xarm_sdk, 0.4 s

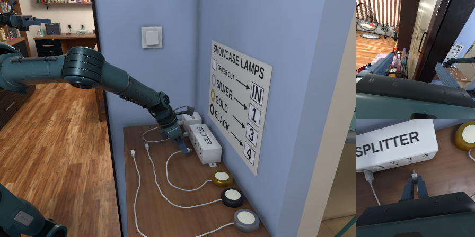R 363 -663 898, 24 -35 -90, -80 -60 2, 12. L 539 145 1296, 46 -88 -7, -89 -46 1, 110. Base. Camera -399 -995 1400, 82 38 -42, 42 -91 0
right.set_servo_cartesian([363.0, -663.2, 897.9, 178.8, -25.2, -52.5])
right.set_gripper_position(91)
left.set_servo_cartesian([539.3, 145.2, 1295.6, 169.4, -85.9, -51.8])
left.set_gripper_position(850)
base.move(0.0, 0.0, 0.0)

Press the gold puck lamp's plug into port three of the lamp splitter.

right.set_servo_cartesian([375.7, -675.7, 899.1, 178.7, -25.7, -52.9])
right.set_gripper_position(0)
base.move(-0.1, -0.1, 0.0)
